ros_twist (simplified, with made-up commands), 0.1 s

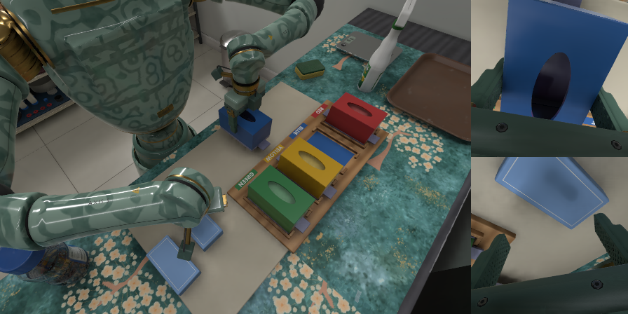R 488 -132 86, -25 18 -95, -59 -81 0, 95. L 378 135 95, -1 0 -100, -1 100 0, 82. Base. Camera 701 -209 609, -41 38 -83, 71 71 -2

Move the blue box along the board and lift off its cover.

right_twist: {linear: {x: 0.000, y: 0.000, z: 0.000}, angular: {x: 0.00, y: 0.00, z: 0.00}}
right_gripper: {position: 0.095}
left_twist: {linear: {x: -0.008, y: -0.236, z: -0.016}, angular: {x: 0.00, y: 0.00, z: 0.00}}
left_gripper: {position: 0.072}
cmd_vel: {linear: {x: 0.000, y: 0.000}, angular: {z: 0.00}}
